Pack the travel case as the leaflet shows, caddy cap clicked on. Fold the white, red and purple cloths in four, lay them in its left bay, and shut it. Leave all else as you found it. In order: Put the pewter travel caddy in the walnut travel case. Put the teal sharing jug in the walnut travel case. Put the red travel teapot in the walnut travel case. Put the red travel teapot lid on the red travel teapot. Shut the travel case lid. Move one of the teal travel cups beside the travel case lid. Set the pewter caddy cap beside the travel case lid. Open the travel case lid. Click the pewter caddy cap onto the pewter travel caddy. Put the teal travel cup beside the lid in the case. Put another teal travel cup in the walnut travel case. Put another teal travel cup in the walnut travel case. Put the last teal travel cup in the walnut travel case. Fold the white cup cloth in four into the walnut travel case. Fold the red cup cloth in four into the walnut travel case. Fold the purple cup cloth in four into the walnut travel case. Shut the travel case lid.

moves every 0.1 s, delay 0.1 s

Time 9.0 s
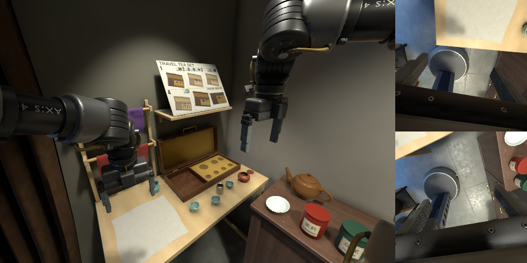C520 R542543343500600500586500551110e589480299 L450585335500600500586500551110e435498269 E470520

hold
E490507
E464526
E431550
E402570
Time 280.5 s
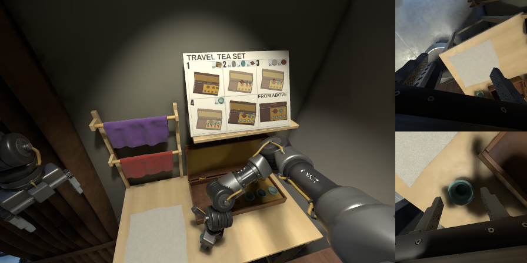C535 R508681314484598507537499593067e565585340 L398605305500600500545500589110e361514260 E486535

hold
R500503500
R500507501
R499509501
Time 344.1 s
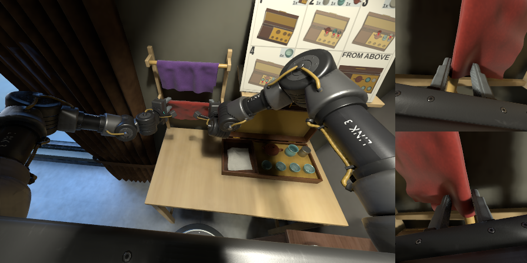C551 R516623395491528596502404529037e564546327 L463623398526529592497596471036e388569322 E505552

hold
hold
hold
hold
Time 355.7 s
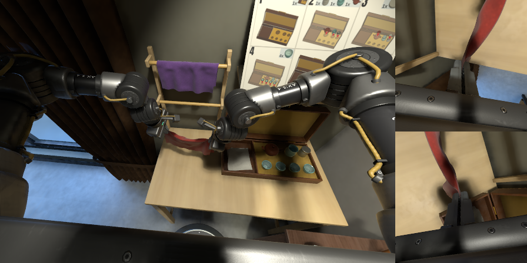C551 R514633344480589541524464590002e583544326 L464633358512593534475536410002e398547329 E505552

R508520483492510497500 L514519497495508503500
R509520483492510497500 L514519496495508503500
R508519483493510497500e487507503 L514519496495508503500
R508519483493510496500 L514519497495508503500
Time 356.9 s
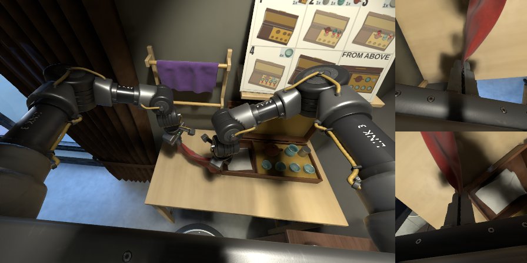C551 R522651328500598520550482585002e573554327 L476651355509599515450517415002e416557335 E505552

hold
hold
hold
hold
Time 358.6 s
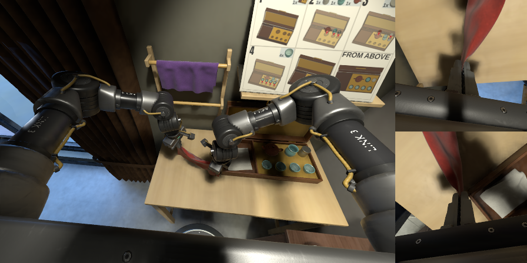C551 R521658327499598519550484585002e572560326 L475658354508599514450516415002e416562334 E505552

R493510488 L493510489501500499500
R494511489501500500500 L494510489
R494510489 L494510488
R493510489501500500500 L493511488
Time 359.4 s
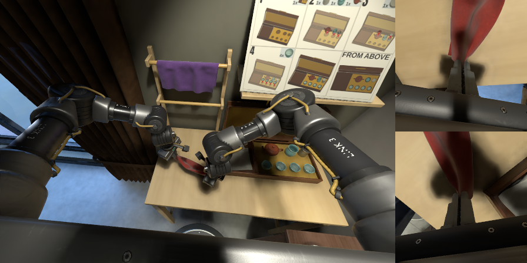C551 R516667318499598522550482585002e564569325 L470667344509598515450518415002e410569331 E505552

R494510489 L493510489e495505497
R493510489501500500500 L494511488501500500500
R493511488e486509497 L494511489
R493510489501500500500 L493510489
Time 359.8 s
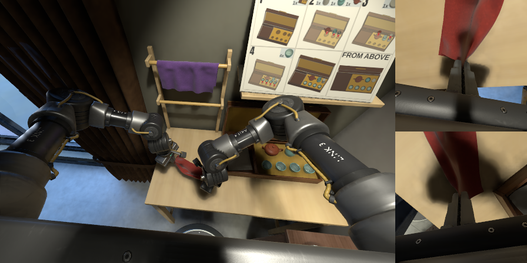C551 R513672313499597523550481585002e560574324 L467671340509598516450519415002e407572330 E505552

R493510489 L493510489500500499500
R494510488501500500500 L493511488501500499500
R494510488 L493510489
R493510489501500500500 L494510488
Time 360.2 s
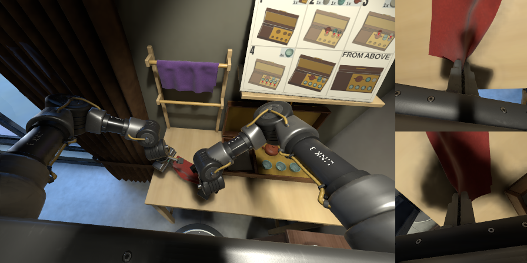C551 R510676308499597524549480584002e555578322 L464676335510598517450520415002e404576327 E505552

R494511489 L494510489
R494510489501500500500 L494510489
R494510489501500500500 L493510489501500499500
R493510489 L493511488
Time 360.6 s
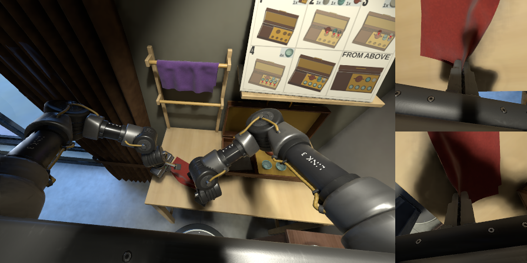C551 R508680304499597525549479584002e550583320 L462680331510598518450521416002e401579325 E505552

R493510488501500500500 L493511488
R494509489 L494510489
R496506493 L496506494501500500500
hold
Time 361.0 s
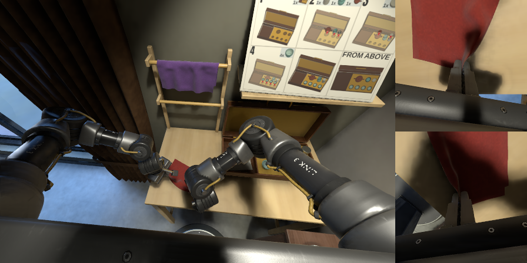C551 R505684299499596526549477584002e546588317 L459684326511598519451522416002e398583322 E505552

hold
L500501500
hold
R500501500500500500524 L500500500499500500524
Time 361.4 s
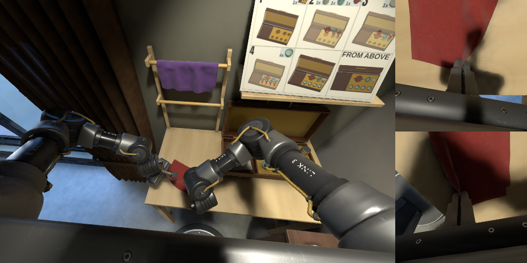C551 R504684299499596527549477584003e545588316 L459685325511597520451523416002e397584322 E505552

hold
hold
L500500501
hold
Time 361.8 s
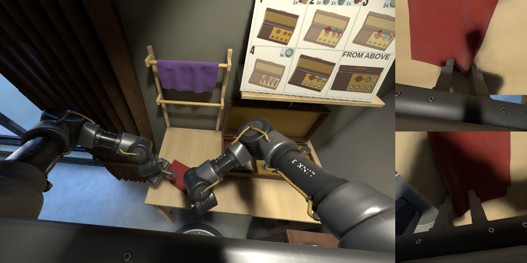C551 R504685299499596527549477584027e545589316 L459685325511598519451522416026e397584322 E505552

hold
hold
hold
R500493499 L499492499e500492503
R499485497499500500500 L499485498500500501500
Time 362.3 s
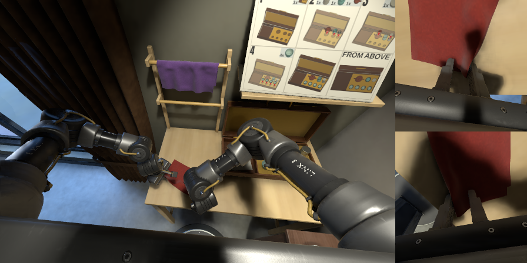C551 R504685299499596527549477584027e545589316 L458684325511598519451522416026e397583322 E505552

R498480496 L499481497499500501500
R498482497499500501500e496486505 L498483496
R499489498 L498489497
L499495499
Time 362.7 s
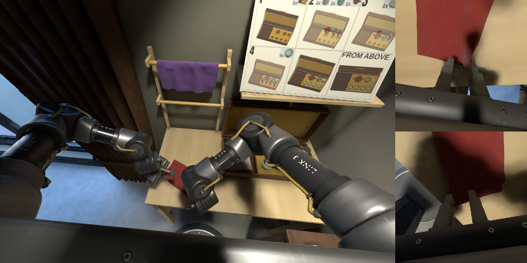C551 R504678298498597526550479584027e544584318 L458678324511598518451521416026e397579324 E505552

R500500500
hold
hold
R501498509498493501524 L504498494498493500524
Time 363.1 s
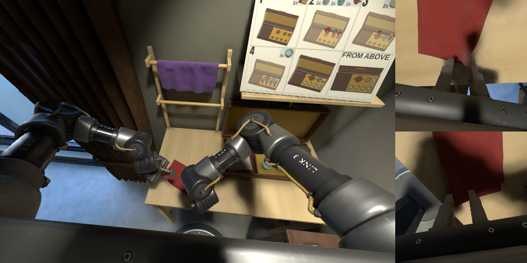C551 R504677297498597525550479584027e544583318 L458677324510598518451521416026e397578324 E505552

R501496519497485502500 L507496489495486499500
R501495526496482502500 L510495487494483499500
R500496525496482503500 L511496488495483499500
R498495523496482503500 L510496489495482499500
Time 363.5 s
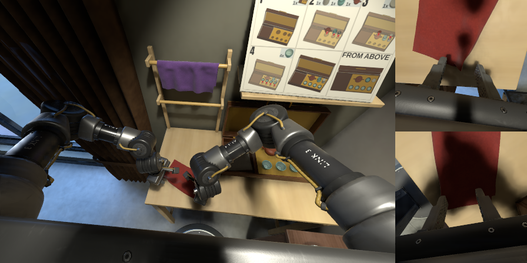C551 R504676305492598520533484593051e553580321 L460676320509599514467516407050e400578325 E505552

R497495520497481502500 L510496489495482498500
R495495518497481502500e514485505 L510496490496483498500
R496496518497482501500 L510496491496483498500
R495496517496482501500 L512496493497482498500e512500504
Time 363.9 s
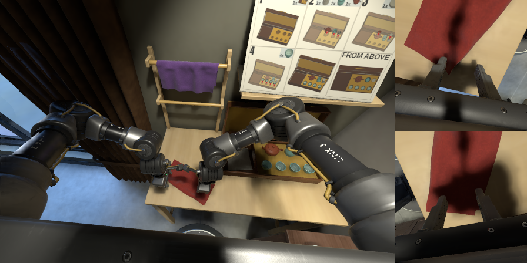C551 R503674313485598512508489599051e562575324 L465674316508599510492510401050e405580326 E505552

R495497515496482501500 L512497494497482498500e511500504
R495497513497482501500 L511497494497482498500e509501503
R495497512498481500500 L511497494497482497500e508503501
R494497511498481500500 L510497495498482497500
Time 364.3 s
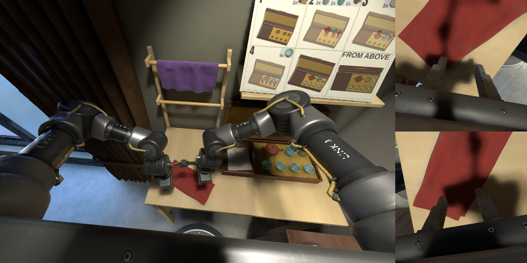C551 R500673319482598503482494598051e563570325 L469673313509599508518506402050e409580328 E505552

R493497510498482500500 L510498495499482498500
R494498509498482500500 L511498496499482498500
R495498508498482499500 L511498496499482498500
R495498507498482499500 L509498497499482498500
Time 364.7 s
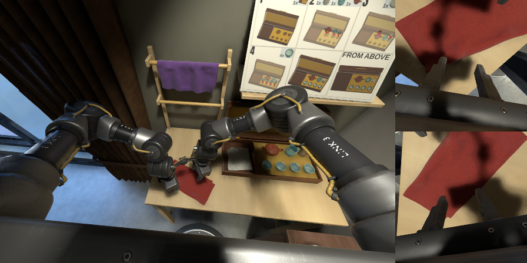C551 R498672323483598495457497590051e560567325 L474672312511599508543503410050e413581328 E505552

R494498506499483500500 L508498497499483498500
R494499506499482500500 L508499497499482498500
R494499505499482499500 L508499497500482499500
R494499505499482499500e485501498 L508499497500482499500
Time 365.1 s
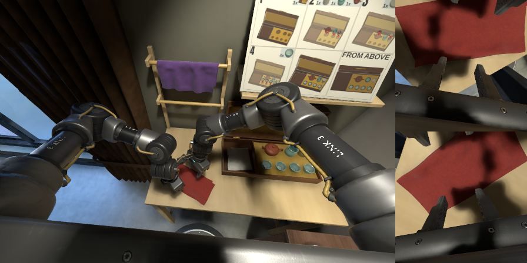C551 R496671326486598489435499576051e554565325 L477671310511599510565500424050e416583328 E505552

R494499505500482500500e488502498 L508499497500482499500e516499503
R494499504500482500500e489503498 L507499496500482500500e520494505
R495499503500483500500e489503497 L506499497500484500500e522490506
R497500502500490500500 L504500498500489500500e515492505
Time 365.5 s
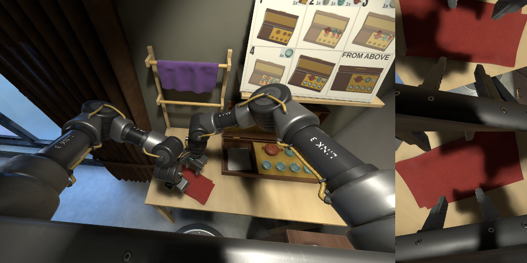C551 R493671328490598486418500557051e549565324 L480671309509599512582500442050e423583330 E505552

R499500501500496500500
hold
hold
hold
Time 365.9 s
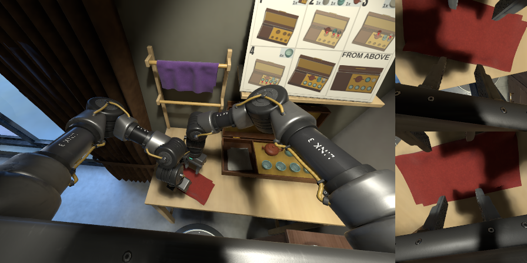C551 R492671328490598485414500552051e547566324 L481671309508599513585500448050e427581331 E505552

R499508501501500499500 L500508499499500501500
R498517503502499499500e493516495 L501516498498499501500
R498522504502499499500e492523494 L501521498498499501500
R498521504502499499500e495521493 L500520499498499501500
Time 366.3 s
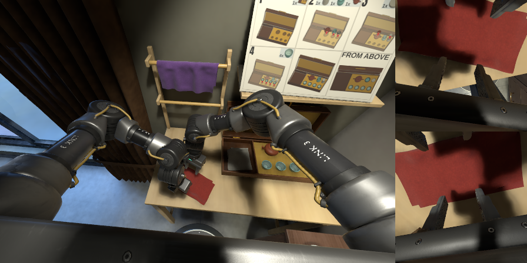C551 R492675329492599486414500551051e545569323 L481675309507599511586500449050e427583330 E505552

R499517502e493517495 L500518499
R499515500e495515495 L500515499
R500513500e498514495 L500513500
R500513499e499514495 L500512500
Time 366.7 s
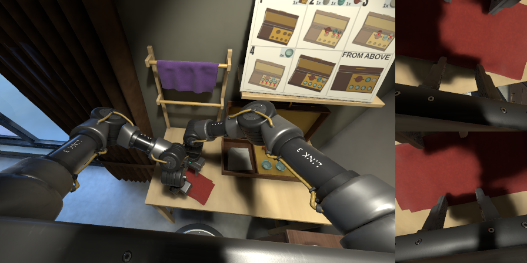C551 R491682330493599487414500551051e543576321 L481682308506599510586500449050e426588328 E505552

R500509500e500511496 L500510500
R500507500e498505498 L500507500
R501505500e498503499 L500505500
R501504500 L500504499
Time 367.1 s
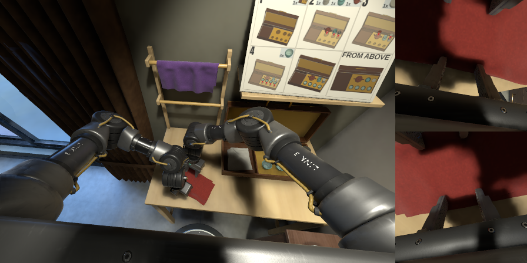C551 R491686330492599487414500551051e542580319 L481686308506599510586500449050e426591326 E505552

R500502500
L500501500
hold
R500502500
hold
R500502500500500500497 L500501500500500500497
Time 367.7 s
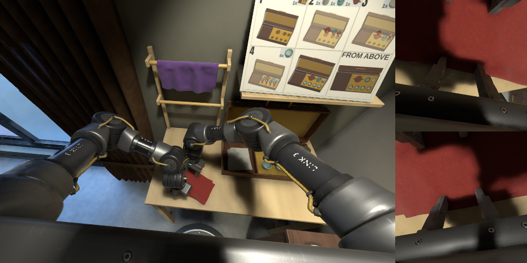C551 R492686330493599488414500551051e542581319 L481687308506599510586500449050e426592326 E505552

R500502500500500500496 L500501500500500500508
R500502500500500500508
R500502499500500500497 L500501501500500500497
hold
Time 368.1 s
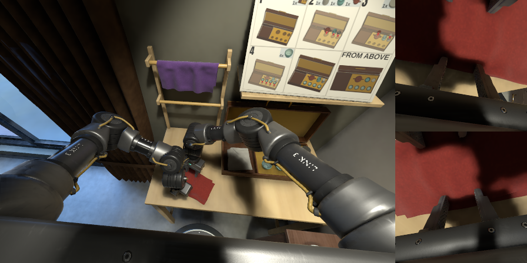C551 R492686330493599488414500551048e542581319 L481687308506599510586500449048e426592326 E505552

hold
R500502500500500500497 L500501500500500500497
hold
R500502500500500500497 L500501500500500500497
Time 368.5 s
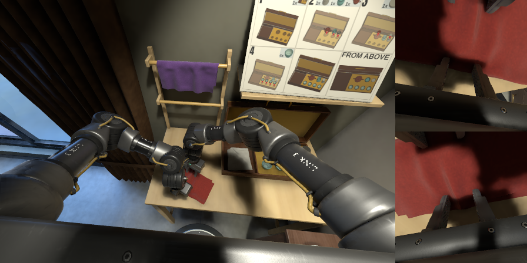C551 R492686330493599488414500551041e542581319 L481687308506599510586500449042e426592326 E505552

hold
R500502500500500500497 L500501500500500500497
hold
R500502499500500501497 L500501500500500500497
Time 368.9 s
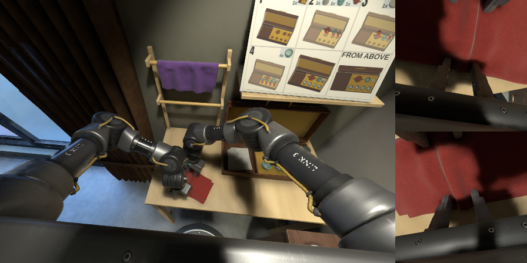C551 R492686330493599488414500551035e542581319 L481687308506599510586500449036e426592326 E505552

hold
R500502499500500500497 L500501501500500500497
hold
R500502500499500500497 L500501500500499500497
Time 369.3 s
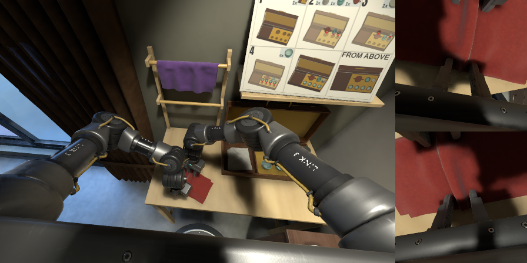C551 R491686330493599488414500551030e542581319 L481687308506599510586500449030e426592326 E505552

hold
R500502500500500500497 L500501500500500500497
hold
R500502500500500500497 L500501501500500500497
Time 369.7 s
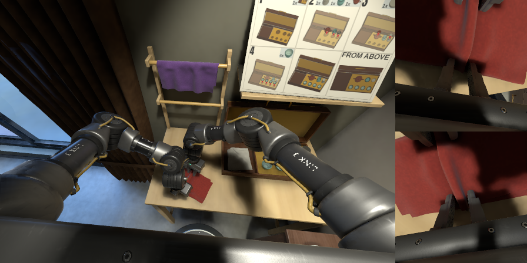C551 R492686330493599488414500551024e542581319 L481687308506599510586500449024e426592326 E505552

hold
R500502499500500500497 L500501501500500500497
hold
R500502499500500500497 L500501500500500500497
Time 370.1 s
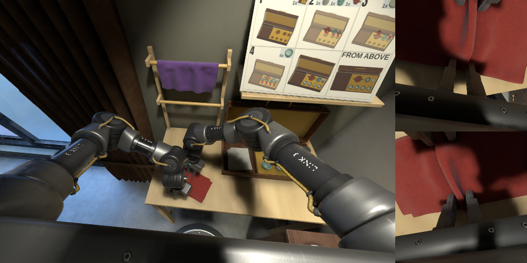C551 R492686330493599488414500551018e542581319 L481687308506599510586500449018e426592326 E505552

hold
R500502500499499501497 L500501500500500500497
hold
R500502500500500500497 L500501500500500500497
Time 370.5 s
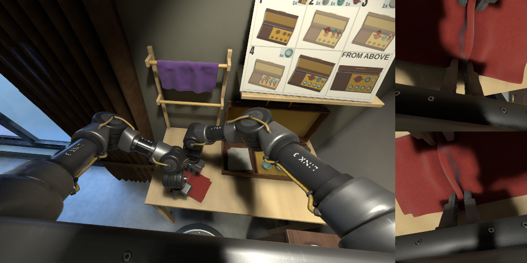C551 R492686330492599488414500550013e542581319 L481687308506599511586500449013e426592326 E505552

hold
L500501500500500500497
hold
L500501500499500500497
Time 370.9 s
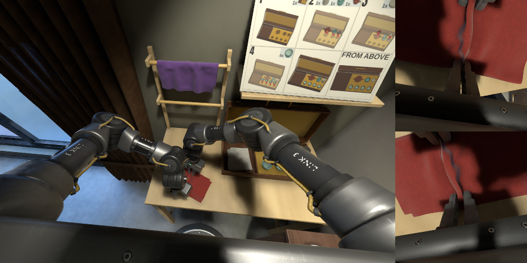C551 R492686330493599488414500551011e542581319 L481687308506599511586500449005e426592326 E505552

hold
L500501501500500500500
hold
hold
L500501500500500500508
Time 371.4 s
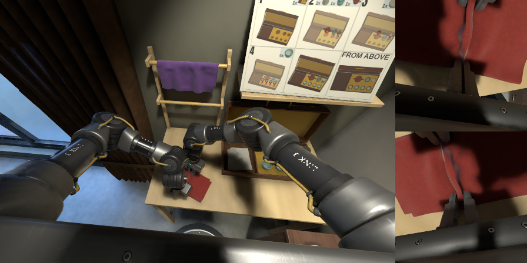C551 R492686330493599488414500551011e542581319 L481687308506599510586500449002e426592326 E505552

hold
hold
L500501500500500500508
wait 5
R500502500500500500497 L500501501500500500506
hold
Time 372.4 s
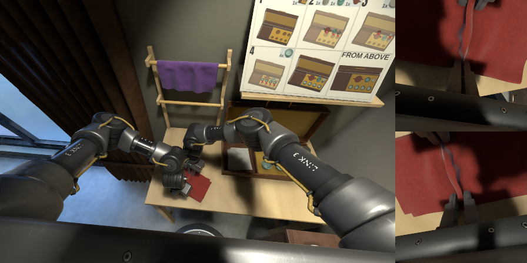C551 R492686330493599488414500551011e542581319 L481687308506599511586500449003e426592326 E505552

hold
hold
R500502499499500500497
R500502499499500500506
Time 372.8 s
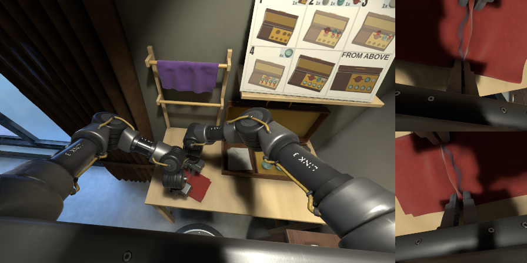C551 R492686330493599488414500551008e542581319 L481687308506599511586500449003e426592326 E505552

R500502499500500500506
hold
hold
R500499500499499500506 L499498500500499500500
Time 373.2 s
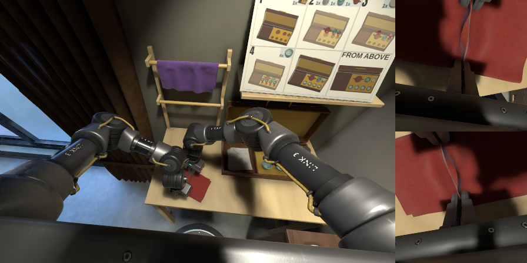C551 R491686330493599489414499551004e542581319 L481687308506599511586500449003e426592326 E505552

R501496500499498500500 L499495501500498500500
R501493500500497500506 L500492501500497500500
R501492500 L501492500499497500500
R501492500500498500500 L500492499500497500500
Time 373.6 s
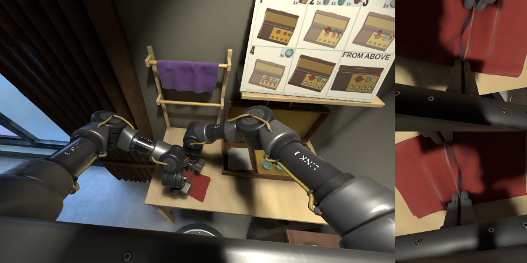C551 R492685330493599488412500548003e542580319 L481684308506599511588500452003e426591326 E505552

R501491500500498500500 L500491500
R501488500500500500500 L500488501500500500500
R502484499500502500500 L500484501500502500500
R502482499500503500500 L500482500500503500500
